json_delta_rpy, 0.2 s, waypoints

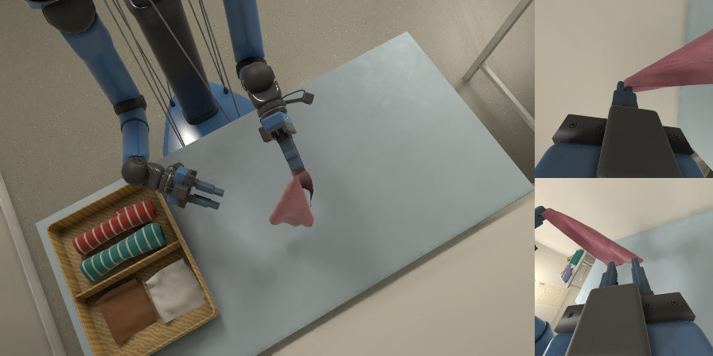R 591 -124 264, 69 68 -24, 48 -69 -55, 28. L 661 76 423, 96 -9 -25, -19 38 -91, 2. Base. Camera 932 -107 1318, -29 12 -95, 49 87 -4

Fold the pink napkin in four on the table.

{"right": {"position": {"x": -3.1, "y": 9.9, "z": -14.5}, "rotation": {"roll": -2.8, "pitch": -3.8, "yaw": 2.6}}, "left": {"position": {"x": 2.5, "y": 3.9, "z": -0.1}, "rotation": {"roll": 7.1, "pitch": 0.5, "yaw": 3.0}, "grip": 0.00}, "base": {"forward": -0.1, "left": 0.0, "turn_left": 0.0}}
